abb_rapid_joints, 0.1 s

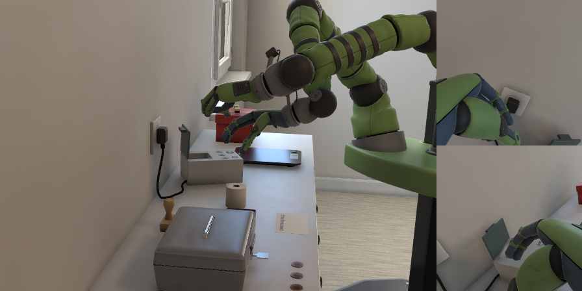R joints -11 47 20 104 84 -93 18, 700 -149 135, 75 -21 -62, -20 -98 8, 88, tips 15 -10 146, 23 92 144, 6 94 144. L joints -22 54 -16 60 62 44 -29, 795 -102 235, -19 -74 -64, -95 31 -7, 19, tips 17 -17 147, 15 -68 144, 6 -34 81. Torso joints 385. Camera 1732 1106 539, -59 -77 -25, -79 61 3
T_ROB_R: MoveAbsJ [-11.2,47.2,20.2,103.6,83.9,-92.7,17.7], vmax, fine, tool0;
T_ROB_R: g_MoveTo 88.1;
T_ROB_R: Set_thumb [15.5,-10.0,146.0];
T_ROB_R: Set_index [23.4,92.4,143.6];
T_ROB_R: Set_middle [6.1,93.9,143.9];
T_ROB_L: MoveAbsJ [-21.9,54.3,-16.2,60.2,62.3,44.2,-29.1], vmax, fine, tool0;
T_ROB_L: g_MoveTo 19.1;
T_ROB_L: Set_thumb [17.0,-16.8,146.6];
T_ROB_L: Set_index [14.9,-67.9,144.2];
T_ROB_L: Set_middle [6.2,-33.9,81.1];
Set_torso [384.7];

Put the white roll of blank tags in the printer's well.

T_ROB_R: MoveAbsJ [-9.7,46.0,19.8,110.6,74.4,-85.8,22.8], vmax, fine, tool0;
T_ROB_R: g_MoveTo 83.3;
T_ROB_R: Set_thumb [15.4,-7.5,142.9];
T_ROB_R: Set_index [23.4,88.4,143.6];
T_ROB_R: Set_middle [6.0,88.9,143.9];
T_ROB_L: g_MoveTo 18.9;
T_ROB_L: Set_thumb [15.1,-14.0,145.8];
T_ROB_L: Set_index [14.9,-68.3,144.2];
T_ROB_L: Set_middle [6.3,-33.9,82.5];
